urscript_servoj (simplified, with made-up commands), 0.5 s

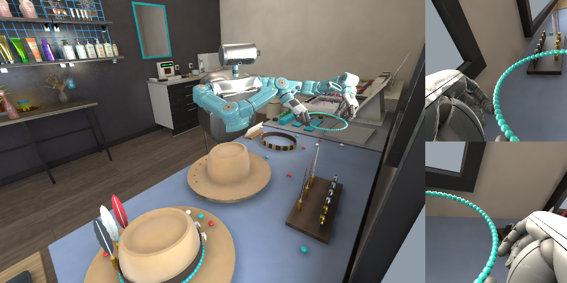R joints 92 4 -66 92 32 -101 100, 607 49 965, 21 31 -93, 91 -41 7, 20, tips 17 23 107, 17 71 108, 7 44 74. L joints 92 41 -56 68 92 -69 4, 677 226 966, -9 -37 -92, -91 40 -7, 20, tips 17 -23 106, 17 -71 107, 6 -43 74. Torso joints 185. Base. Camera 1139 -745 1320, -79 43 -44, 50 86 -6
right: servoj([1.6131, 0.0700, -1.1600, 1.6035, 0.5557, -1.7573, 1.7419])
right: rq_move(202)
right: set_thumb([0.017, 0.023, 0.107])
right: set_index([0.017, 0.071, 0.108])
right: set_middle([0.007, 0.044, 0.074])
left: servoj([1.6086, 0.7156, -0.9757, 1.1817, 1.6018, -1.2068, 0.0643])
left: rq_move(203)
left: set_thumb([0.017, -0.023, 0.106])
left: set_index([0.017, -0.071, 0.107])
left: set_middle([0.006, -0.043, 0.074])
set_torso([0.185])
set_base([0.000, 0.000, 0.0000])

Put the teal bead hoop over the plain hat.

right: servoj([1.6155, 0.0648, -1.1604, 1.5981, 0.5568, -1.7507, 1.7381])
right: rq_move(203)
right: set_thumb([0.018, 0.023, 0.107])
right: set_index([0.017, 0.071, 0.107])
right: set_middle([0.006, 0.043, 0.074])
left: servoj([1.6079, 0.7133, -0.9778, 1.1910, 1.6025, -1.2064, 0.0661])
left: rq_move(204)
left: set_thumb([0.018, -0.023, 0.106])
left: set_index([0.017, -0.071, 0.108])
set_base([0.000, -0.001, -0.0563])
